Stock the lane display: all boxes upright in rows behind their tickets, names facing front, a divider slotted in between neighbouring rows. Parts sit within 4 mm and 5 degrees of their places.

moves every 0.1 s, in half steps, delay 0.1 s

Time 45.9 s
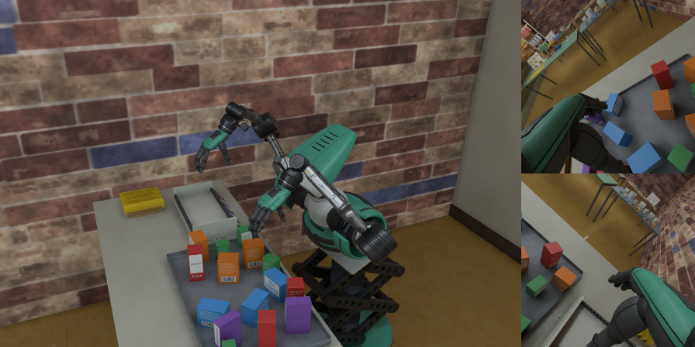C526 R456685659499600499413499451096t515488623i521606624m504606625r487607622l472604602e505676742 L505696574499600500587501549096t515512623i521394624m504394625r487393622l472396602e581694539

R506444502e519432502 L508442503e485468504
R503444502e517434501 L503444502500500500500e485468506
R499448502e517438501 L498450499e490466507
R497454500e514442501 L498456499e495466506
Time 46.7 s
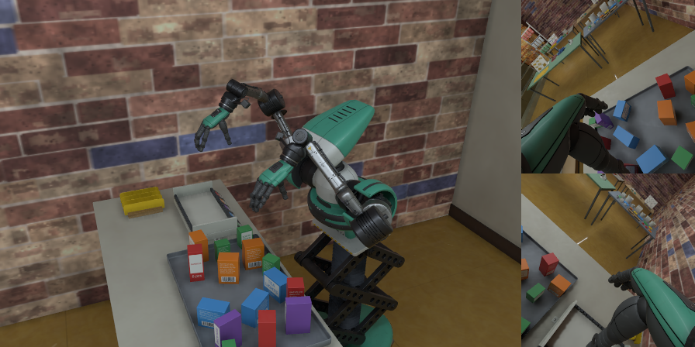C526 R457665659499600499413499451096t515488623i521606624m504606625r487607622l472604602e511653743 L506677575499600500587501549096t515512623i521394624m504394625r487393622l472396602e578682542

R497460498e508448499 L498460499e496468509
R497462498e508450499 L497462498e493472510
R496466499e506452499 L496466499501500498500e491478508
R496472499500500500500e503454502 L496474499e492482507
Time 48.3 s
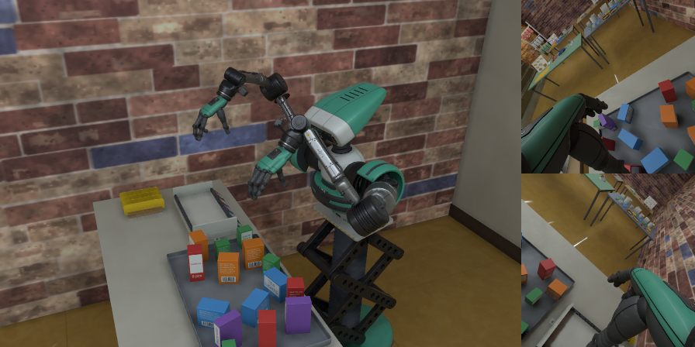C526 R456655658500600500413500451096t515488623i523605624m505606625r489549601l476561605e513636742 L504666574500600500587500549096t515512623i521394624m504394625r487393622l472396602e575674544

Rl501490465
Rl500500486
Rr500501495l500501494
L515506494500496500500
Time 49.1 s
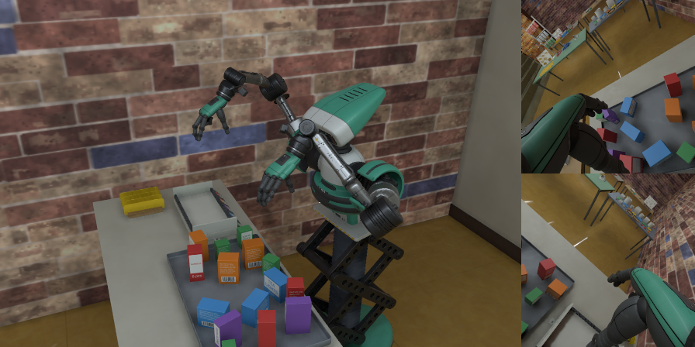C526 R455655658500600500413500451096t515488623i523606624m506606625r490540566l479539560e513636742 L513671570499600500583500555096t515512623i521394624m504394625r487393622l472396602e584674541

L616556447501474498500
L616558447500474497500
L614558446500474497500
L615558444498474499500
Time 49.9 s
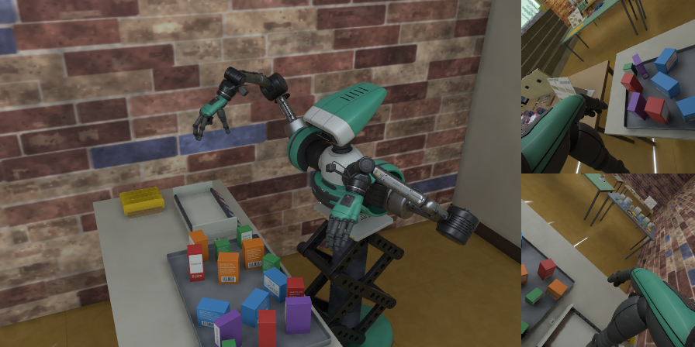C526 R456655658500600500413500451096t515488623i523606624m506606625r490540566l479539560e513636742 L561697547500600500557500582096t515512623i521394624m504394625r487393622l472396602e650689555

L570534468500484497500
L540518480500490500500
L516508492
hold
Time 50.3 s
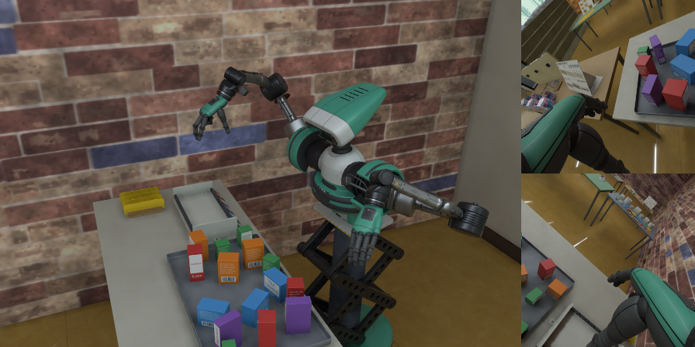C526 R456655658500600500413500451096t515488623i523606624m506606625r490540566l479539560e513636742 L571702542500600501551500586096t515512623i521394624m504394625r487393622l472396602e660692566

hold
hold
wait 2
R497500508
R490500523
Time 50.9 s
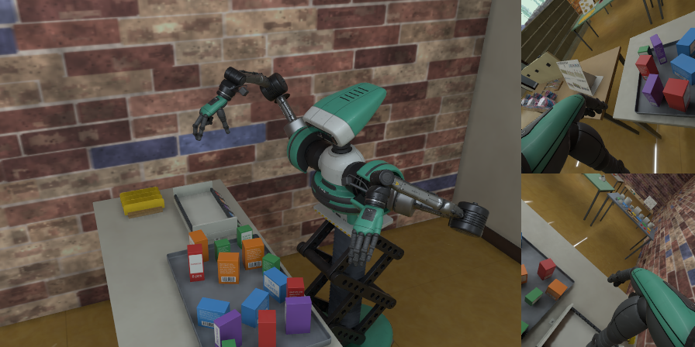C526 R456655658500600500413500451096t515488623i523606624m506606625r490540566l479539560e513636743 L571702542500600501550500586096t515512623i521394624m504394625r487393622l472396602e660692566

R481502545e506514525
R471506571500502500500e511520536
R467512590e512530547
R463522605500498497500e510542556
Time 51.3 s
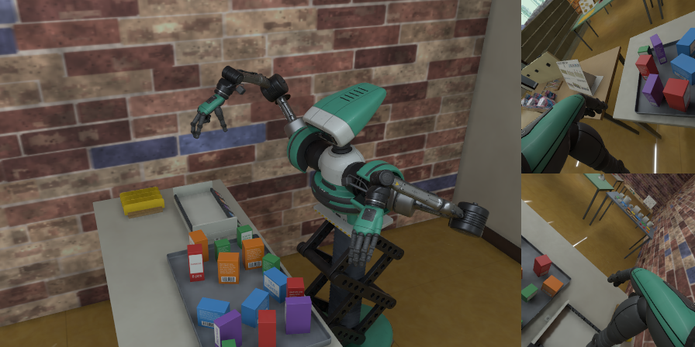C526 R452656667500600500413500451096t515488623i523606624m506606625r490540566l479539560e514639747 L571702542500600501551500586096t515512623i521394624m504394625r487393622l472396602e660692566

R461538614498494496500e510554560
R463554615498492493500e507566563
R469572607498486493500e502578560
R474590593497478490500e494588554
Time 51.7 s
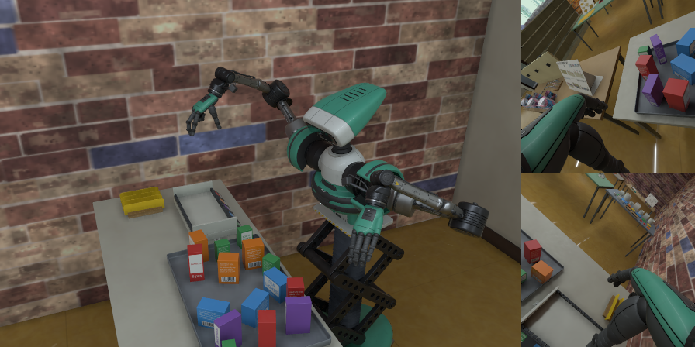C526 R444665692503600497415501448096t515488623i523606624m506606625r490540566l479539560e516654763 L571702542500600501551500586096t515512623i521394624m504394625r487393622l472396602e660692566

R480608570496470489500e487596543
R485618539496462489500e481598531
R494624505496454492500
R502622471494448495500e462598501
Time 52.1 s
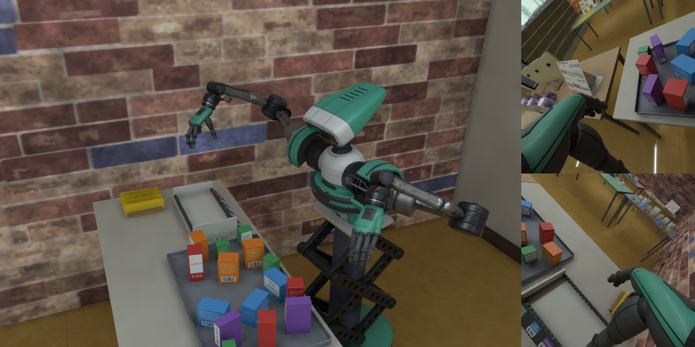C526 R440687704511599495429504430096t515488623i523606624m506606625r490540566l479539560e512674769 L571702542500600501551500586096t515512623i521394624m504394625r487393622l472396602e660692566

R511614443494442498500e451594488
R519602419494436501500e443590472 L501500498
R527588402496434505500e440574460
R533572394497434508500e443556452
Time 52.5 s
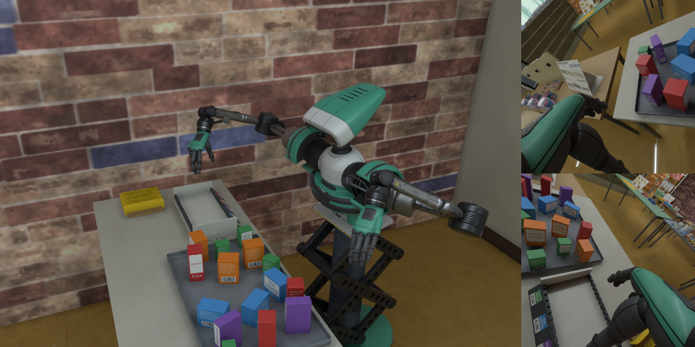C526 R443709692514599496464501407096t515488623i523606624m506606625r490540566l479539560e502692764 L571702542500600500550500586096t515512623i521394624m504394625r487393622l472396602e660692566

R538558393497436510500e446544446
R539544399496440512500e451534445
R539536409498446513500e459522451
R537526425499454512500e465512456
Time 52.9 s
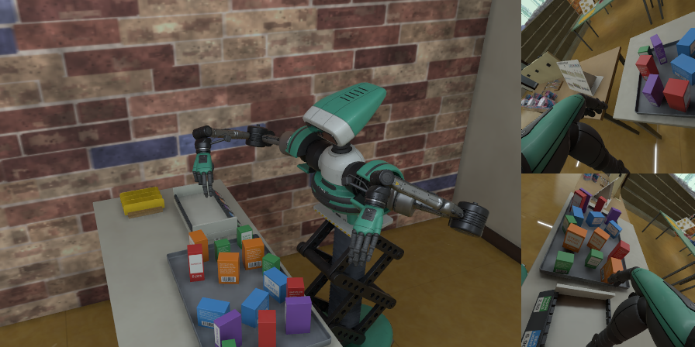C526 R449720673508600499503499400096t515488623i523606624m506606625r490540566l479539560e494699756 L571702542500600500551500586096t515512623i521394624m504394625r487393622l472396602e660691566

R533518440500464510500e472508461
R525512457500474507500e482504474
R515506474499484504500e489500484
R506502489499492502500
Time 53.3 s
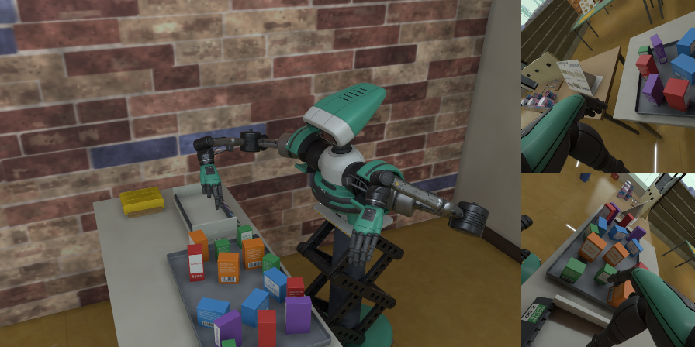C526 R455724659501600500532500405096t515488623i523606624m506606625r490540566l479539560e487700747 L571702542500600500550500586096t515512623i521394624m504394625r487393622l472396602e660692566

hold
hold
hold
R483510502500500500500t500504501i500493501m500496500
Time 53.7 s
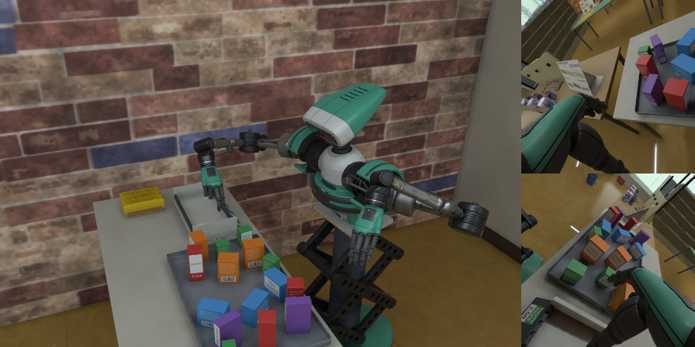C526 R456725658500600500534500406096t515488623i523606624m506606625r490540566l479539560e487700747 L571702542500600500551500586096t515512623i521394624m504394625r487393622l472396602e660692566

R463522502500498500500t500509501i500488501m500491500
R436536502500496500500t500511501i500486501m500488500
R418544503500494500500t500513500i501488500m500488500
R411550505t500512500i501489500m500488500
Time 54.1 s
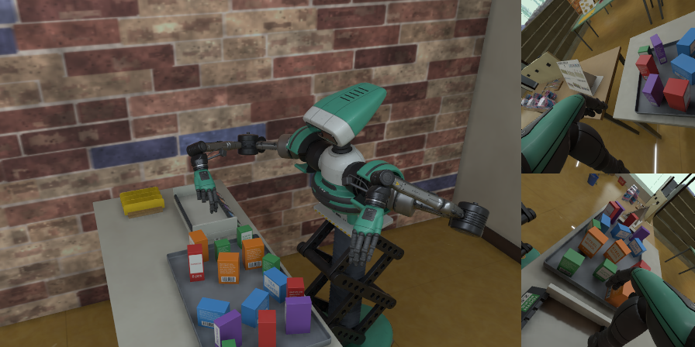C526 R444731659501600500536499407076t515500624i523590626m506594625r490540566l479539560e484703741 L571702542500600500550500586096t515512623i521394624m504394625r487393622l472396602e660692566

R415548506500496503500t500512500i500489500m500488500
R434538505500496503500t500513500i500489500m500488500
R453524502500496503500t500512500i500488500m500488500
R476512502t500510500i500488500m500488500
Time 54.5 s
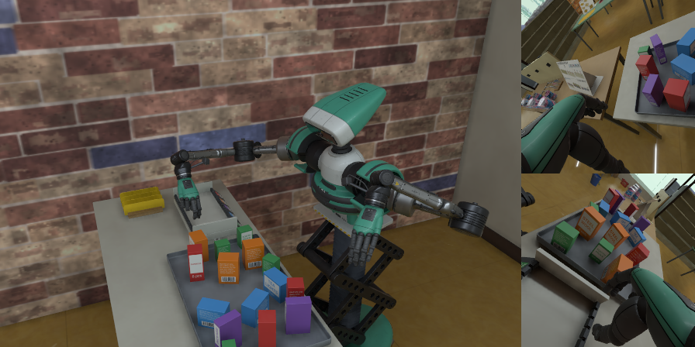C526 R430739660501600500539499408046t515516624i524575626m506578625r490540566l479539560e480706732 L571702542500600500550500586096t515512623i521394624m504394625r487393622l472396602e660692566

Rt500509500i500487500m500488500
Rt500509500i500494500m500488500
R500498500t500510500i500495500m500495500
Rt500503500m500496500
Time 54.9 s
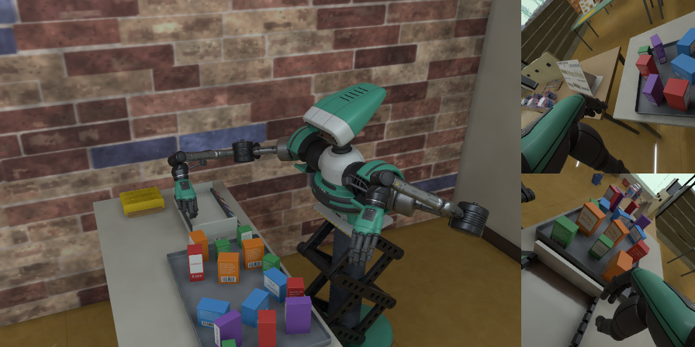C526 R429740660500600500539500408024t515526624i524564626m506565626r490540566l479539560e480706732 L571702542500600500550500586096t515512623i521394624m504394625r487393622l472396602e660692566

Rt500504500 B501499500
Rt500503499i499497499m500496499r500500499 B503493500
Rt500501500i500500499m500499500r500501500 B507482500
Rt500501500 B512470499
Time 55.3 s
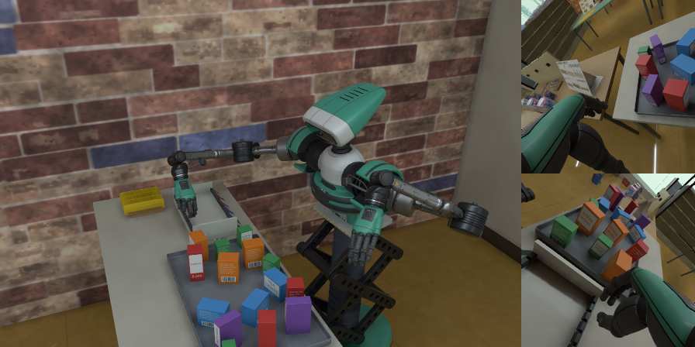C526 R427739661499600500539501408015t515531624i523561625m506562625r490540566l479539560e477706734 L569702543499600501551499586096t515512623i521394624m504394625r487393622l472396602e657692568

B517460499
B520451499
Rr500499500 B523444499
B525439499
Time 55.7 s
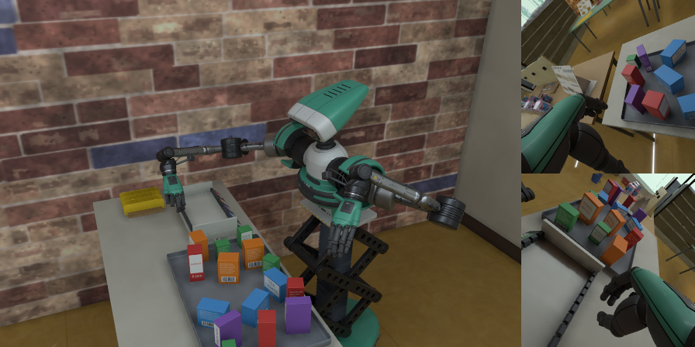C526 R413740673500600500538500408016t515531624i524562625m506562625r490541566l479539560e466706743 L555702554500600501551500586096t515512623i521394624m504394625r487393622l472396602e646692576

B526436499
B526436499
B525438498
B524442498
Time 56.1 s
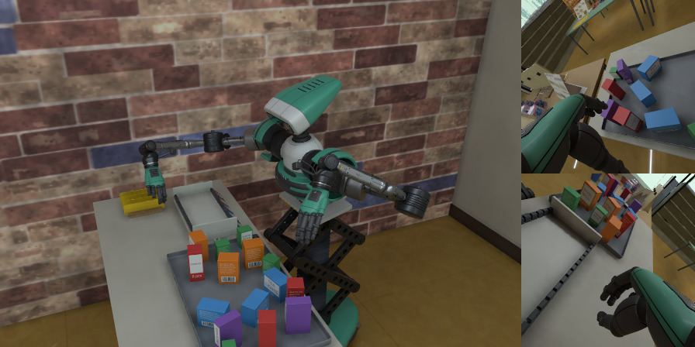C526 R388740693500600500538500408016t515531624i524562625m506562625r490540566l479539560e440706764 L529702574500600500551500586096t515512623i521394624m504394625r487393622l472396602e619692597

B521449499
B517458499
L505502496500500500500 B513468499
B509478499
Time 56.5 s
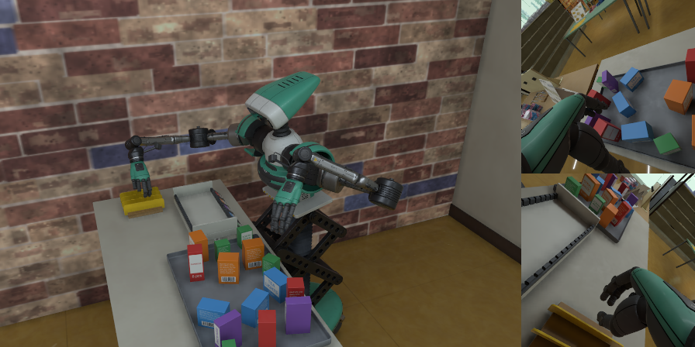C526 R374740705500600500538500407016t515531624i524562625m506562625r490540566l479539560e428706774 L515702585500600500551500586096t515512623i521394624m504394625r487393622l472396602e606692607

L505500496
hold
hold
hold
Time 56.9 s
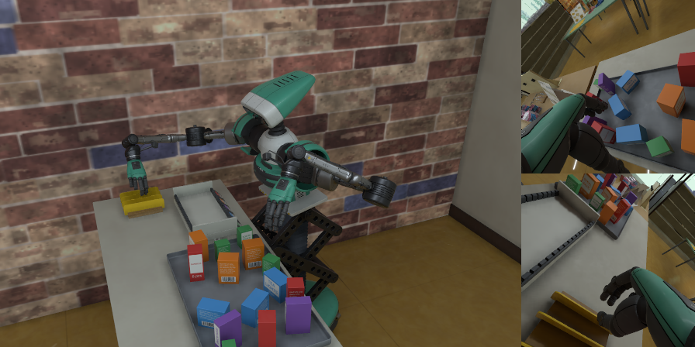C526 R372739707500600500538500407016t515531624i524562625m506562625r490540566l479539560e423706778 L512702587500600500551500586096t515512623i521394624m504394625r487393622l472396602e601691610

hold
hold
R496520505
R497538508
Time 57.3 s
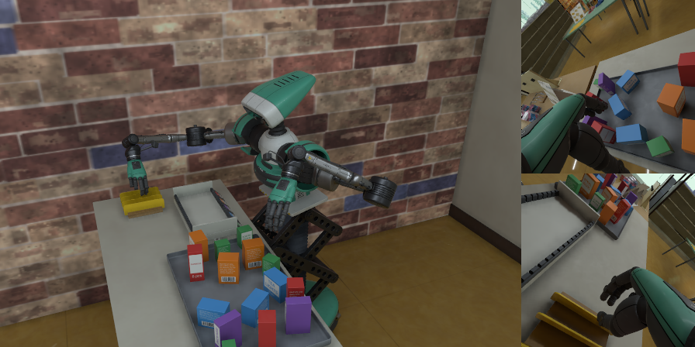C526 R371741708500600500538500407016t515531624i524562625m506562625r490540566l479539560e423706778 L512702588500600500551500586096t515512623i521394624m504394625r487393622l472396602e601691610

R496552509500502500500
R494552511
R494548508
R498538503
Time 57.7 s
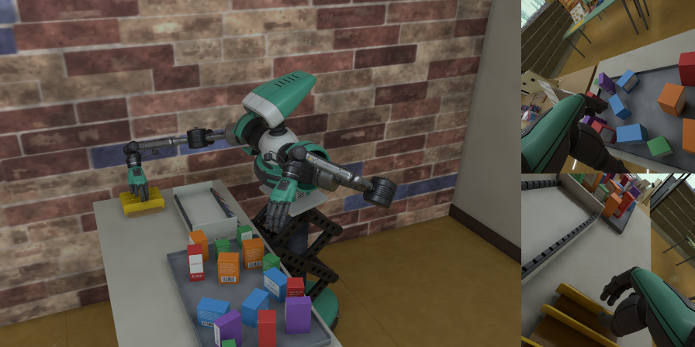C526 R370751709500600500537500407016t515531624i524562625m506562625r490540566l479539560e425710779 L512702588500600500551500586096t515512623i521394624m504394625r487393622l472396602e601691610

R501522498
hold
hold
hold
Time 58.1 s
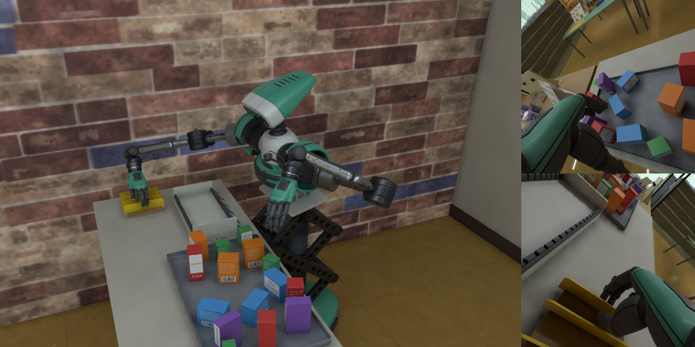C526 R370754709500600500537500407016t515531624i524562625m506562625r490540566l479539560e425711779 L512702588500600500551500586096t515512623i521394624m504394625r487393622l472396602e601691610

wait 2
Rt500505500i500497501m500495500
hold
Rt500505500i500495500m500494500
Rt500504500i500494500m500494500
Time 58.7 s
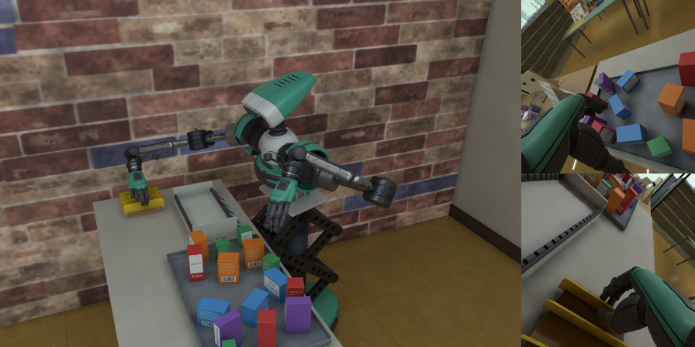C526 R370754709500600500537500407008t515536624i524559626m506557626r490540566l479539560e425711779 L512702588500600500551500586096t515512623i521394624m504394625r487393622l472396602e601691610

Rt500504500i500494500m500499500
Rt500504500i500494500m500500499
R499488504t499504500i499499499
R500466507t500501500i499496499m500497499
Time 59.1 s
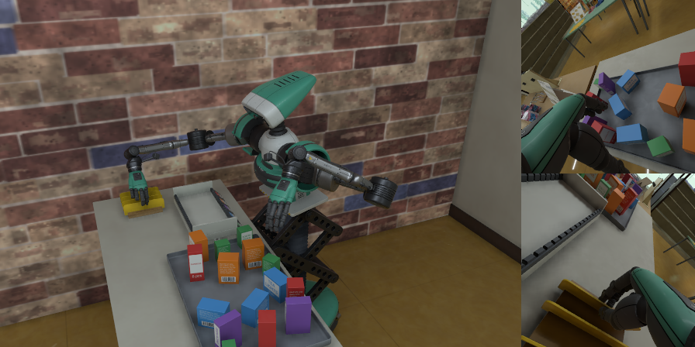C526 R370753709500600500537500407002t515540625i525556627m506557626r490540566l479539560e425711779 L512702588500600500551500586096t515512623i521394624m504394625r487393622l472396602e601691610

R509440517t500505498i498494498m500495499r500501498l500500499
R529422532498500499500t501507497i498492498m500494498r500500497l501500497
R543416543t501507497i499494498m500495498r500500497e521468559
R547418543r500500497l501501497e524468558
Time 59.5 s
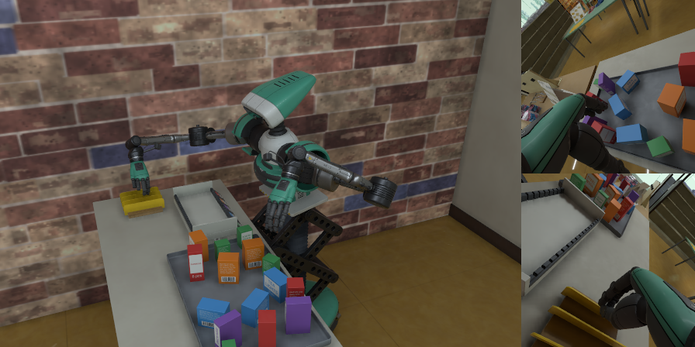C526 R375739715500600499537499407000t515543623i523551625m506552624r490540564l479539557e427706786 L512702588500600500551500586096t515512623i521394624m504394625r487393622l472396602e601691610

R556436545497500498500r500500497l501500497e532470564
R571462549r500500497l500500498e546472575
R592484550498500496500r500500497l500500498e565464590
R613496546496500495500t500502499i499498499m500499500r500500497l500500498
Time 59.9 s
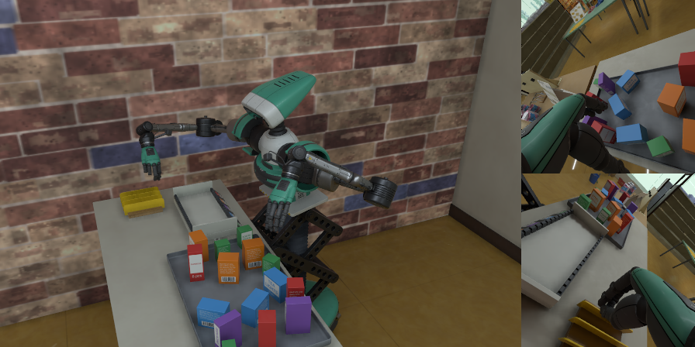C526 R386730723500600498537498407000t515543623i524551625m506551624r491540560l479539555e433701797 L512702588500600500551500586096t515512623i521394624m504394625r487393622l472396602e601692610

R625504534495500496500t500501500m499500500r499501498l500501499
R619508518495500496500m499500500r499502500
R609522502l500501501
R603542490496500495500i500498500m501500500r500501501l500500501
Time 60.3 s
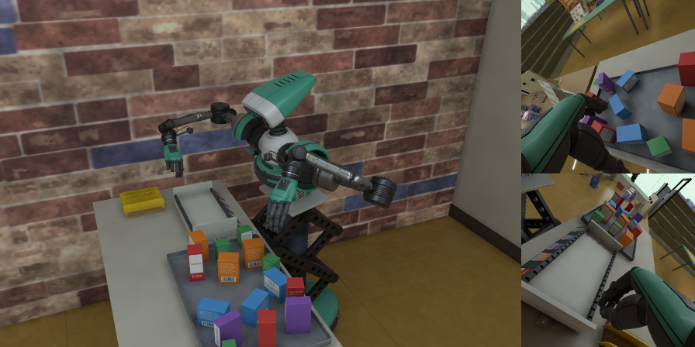C526 R412732728501600495536496407000t515542624i523551625m505552624r490541559l478541553e452686816 L512702588500600500551500586096t515512623i521394624m504394625r487393622l472396602e601691610

R589548485r500500501
R569540485497502498500r500500501
R543524490t500503499m500499500l501500501
R519510495498500499500
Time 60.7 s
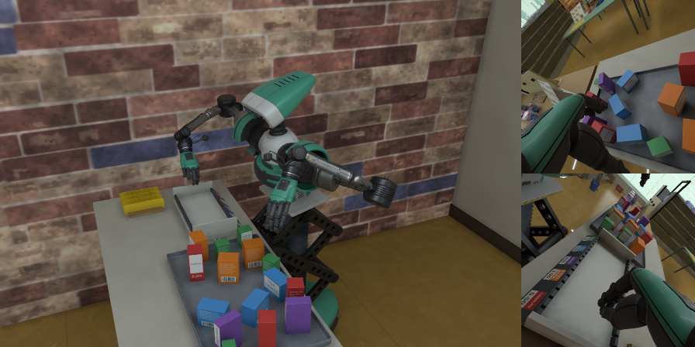C526 R426739725502600494536494407000t515542624i524551626m507552625r490541560l478540554e458681818 L512702588500600500551500586096t515512623i521394624m504394625r487393622l472396602e601691610

hold
hold
R500500500
R488500503t500502499i500499499m500500499r500500501
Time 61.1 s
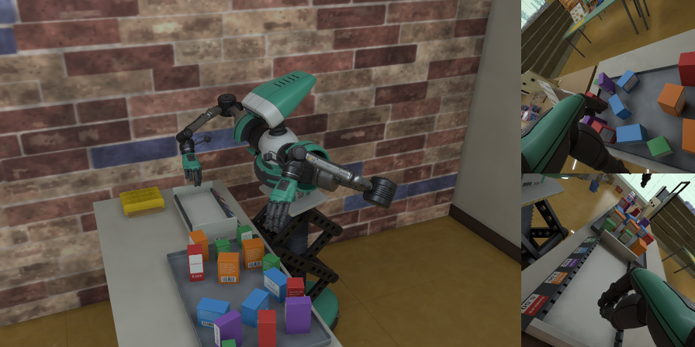C526 R427740725502600494536493407000t515542624i524551626m506552625r490542560l479541555e459681818 L512702588500600500551500586096t515512623i521394624m504394625r487393622l472396602e601691610

R464498511t500497500i500504500m500504500r500500502l500500502
R428494516502500501500t500491501i501510501m500509501r500499505l501498503
R398492515503498502500t500490501i501510500m500510501l500499504
R377494507504498501500i500508500r500499503l500499503
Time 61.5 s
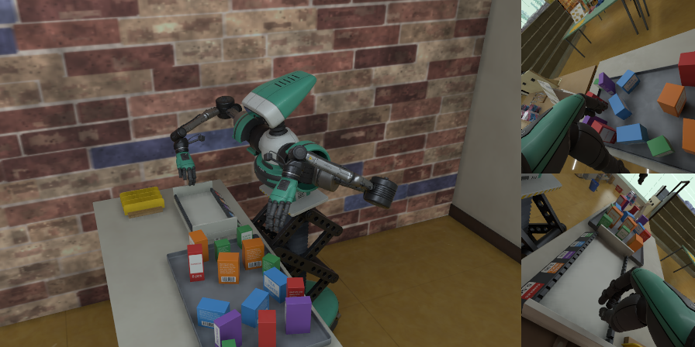C526 R415739728502600494536494407010t515535624i524559626m506560625r490541565l479539558e453686816 L512702588500600500551500586096t515512623i521394624m504394625r487393622l472396602e601691610

R368496492504500501500
R368504472505500504500e414580422
R377514454505498504500e414570405
R389522441505498504500e420554394
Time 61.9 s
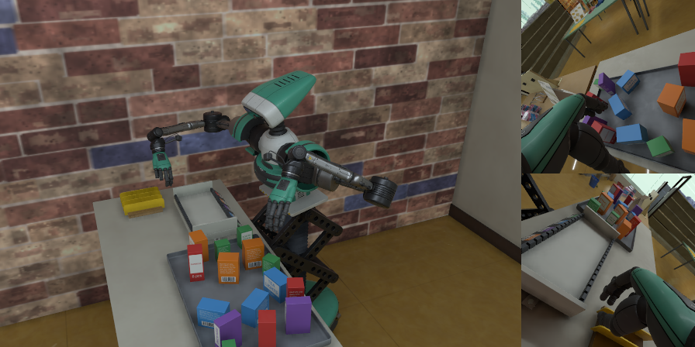C526 R389740724502600497537496407016t515532624i524563626m506563625r490540566l479539560e437701802 L512702588500600500551500586096t515512623i521394624m504394625r487393622l472396602e601691610

R400526429505500504500e429540388
R416522431505500504500
R439518441
R465510463504500505500
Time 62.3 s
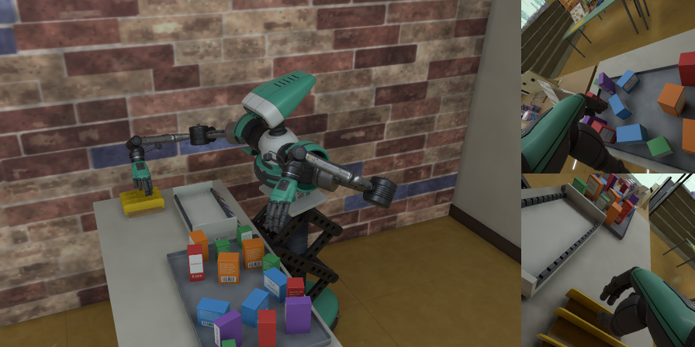C526 R372745711502600499538498407016t515531624i524563626m506563625r490540566l479539560e425707781 L512702588500600500551500586096t515512623i521394624m504394625r487393622l472396602e601692610

R486504482
hold
hold
hold
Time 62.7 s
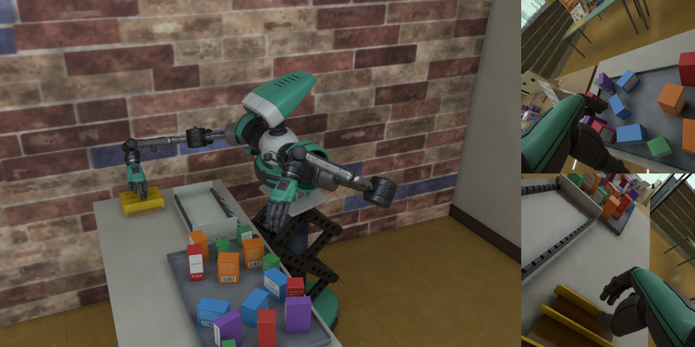C526 R370745709500600500538500407016t515531624i524563626m506563625r490540566l479539560e423708778 L512702588500600500551500586096t515512623i521394624m504394625r487393622l472396602e601691610

R500520500
R500540500
R500548500
R500542500
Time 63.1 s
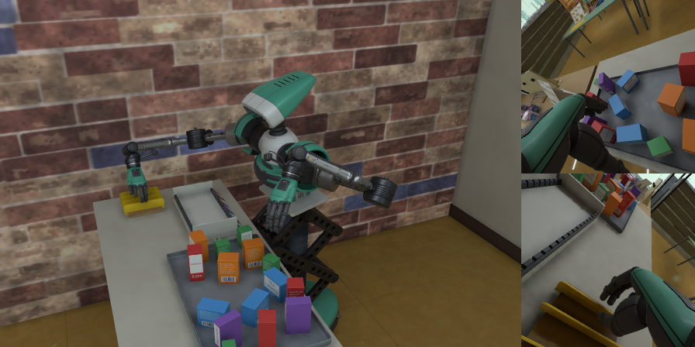C526 R370752709500600500537500407016t515531624i524563626m506563625r490540566l479539560e424710778 L512702588500600500551500586096t515512623i521394624m504394625r487393622l472396602e601692610

R500524500
hold
R500500500
hold
Rt500504500i500496500m500497500
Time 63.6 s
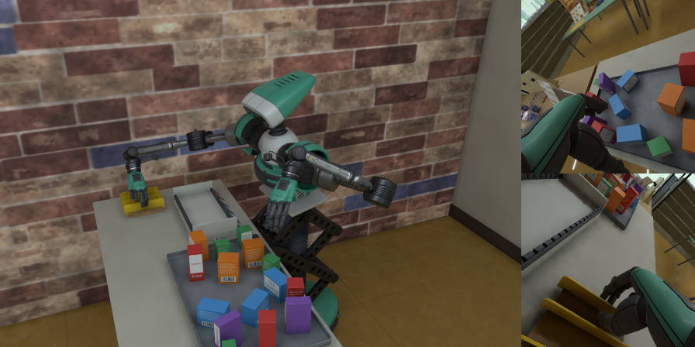C526 R370755709500600500537500407016t515531624i524563626m506563625r490540566l479539560e424711778 L512702588500600500551500586096t515512623i521394624m504394625r487393622l472396602e601691610

Rt500506500i500494500m500495500
Rt500506500i500494500m500495500
Rt500505500i500493500m500494500
Rt500505500i500493500m500495500
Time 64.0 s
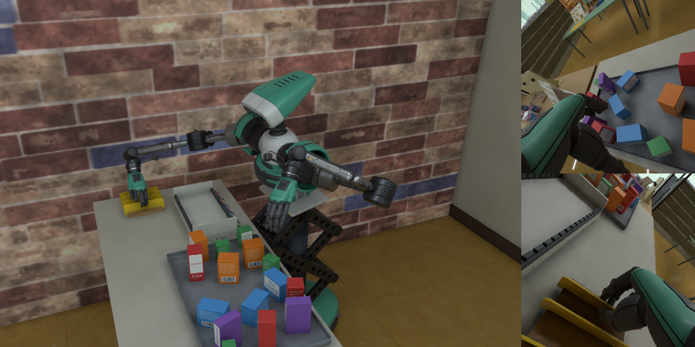C526 R370755709500600500537500407004t515538625i524556626m506557626r490540566l479539560e424711778 L512702588500600500551500586096t515512623i521394624m504394625r487393622l472396602e601691610

Rt500505500i499498499m500494500
Rt500502499i499496498m500498499
Rt501506497i498495497m499497497r500500498l500501498
Rt501508496i499493498m499496497r500500497l501500497
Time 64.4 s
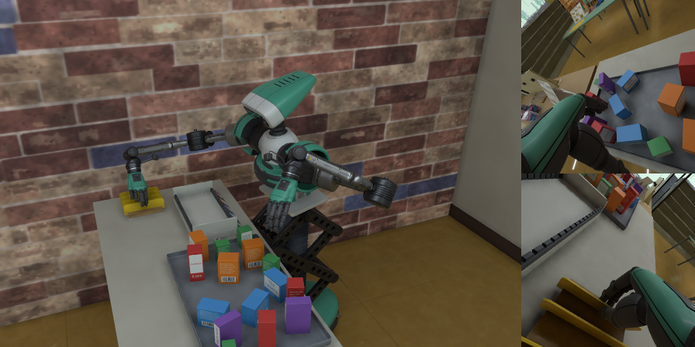C526 R370755709500600500537500407000t515539625i524555626m507555626r490540566l479539560e424711778 L512702588500600500551500586096t515512623i521394624m504394625r487393622l472396602e601691610

Rr500500497l501501497
Rr500500497l501501497
R500494503i498494498r500500497
R500474503r500500497l500500498
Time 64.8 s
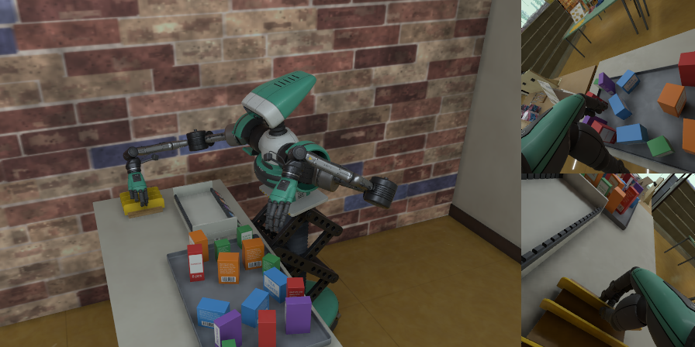C526 R370755709500600500537500407000t515540624i525554626m506554625r490540561l479540555e424711778 L512702588500600500551500586096t515512623i521394624m504394625r487393622l472396602e601692610

R505450506r500500497l500500498
R517424521498500499500
R533412535i499495498m500497499r500501498l500501498e512466550
R540414540498500499500
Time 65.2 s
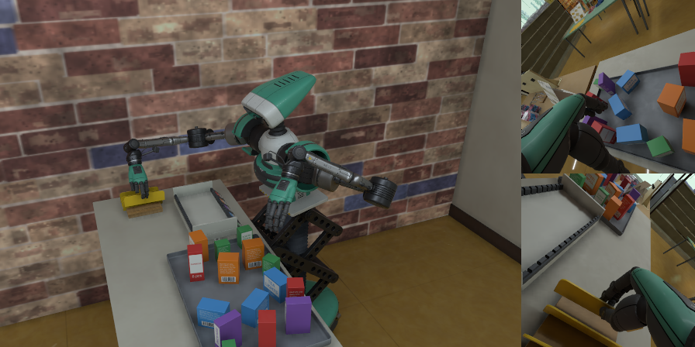C526 R372744711500600500537500407000t515540624i524553626m506554625r490540559l479540553e425709780 L512702588500600500551500586096t515512623i521394624m504394625r487393622l472396602e601692610

R545428539
R560452543497500498500r500501498l500501499
R580474550
R602492550497500498500
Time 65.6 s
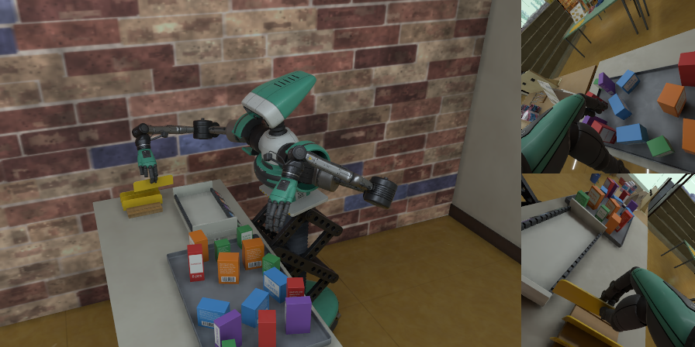C526 R383731720500600498537498407000t515540624i524553626m506555625r490541557l478542552e430703792 L512702588500600500551500586096t515512623i521394624m504394625r487393622l472396602e601691610

R620498544495500496500t500508498i499496499r499502499
R622506528
R614514511496500495500
R605532494
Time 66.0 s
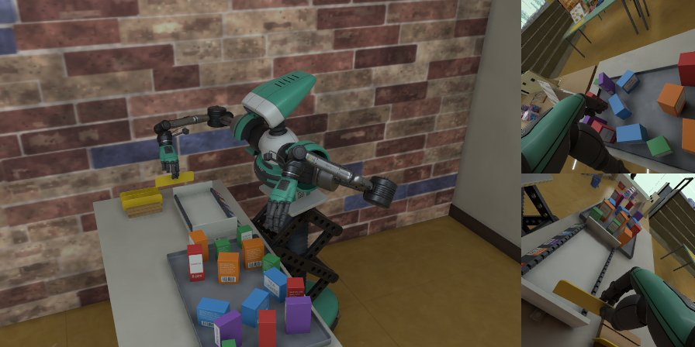C526 R408732727501600496537496407000t514540624i524553626m506555626r490543556l478542551e449690813 L512702588500600500551500586096t515512623i521394624m504394625r487393622l472396602e601691610

R596546485497500498500
R578546484497500498500
R555532487
R529518492
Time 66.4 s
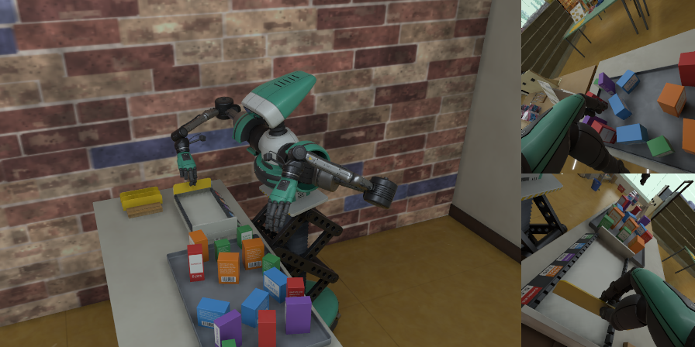C526 R424740724502600495537495407000t514540624i524553626m506555626r490543556l478542551e456683817 L512702588500600500551500586096t515512623i521394624m504394625r487393622l472396602e601692610

R511506496
hold
hold
R500508500496508499500
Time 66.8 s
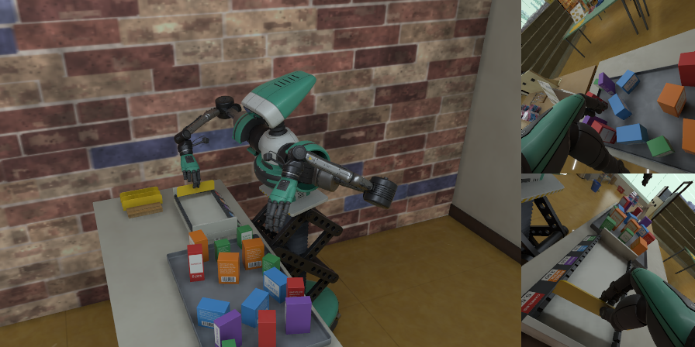C526 R426741723502600495537494407000t514540624i524553626m506555626r490543556l478542551e456683817 L512702588500600500551500586096t515512623i521394624m504394625r487393622l472396602e601692610

R500516503494516498500
R500514503497514498500
R502504501498506499500
hold
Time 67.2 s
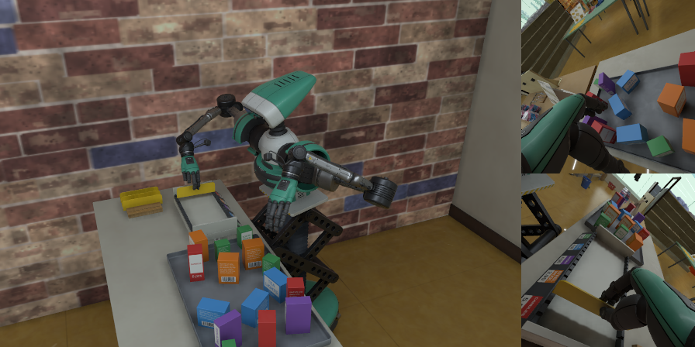C526 R426743724503600492530492405000t514540624i524553626m506555626r490543556l478542551e458681818 L512702588500600500551500586096t515512623i521394624m504394625r487393622l472396602e601692610

hold
hold
R500502500
R500506497
R501510496
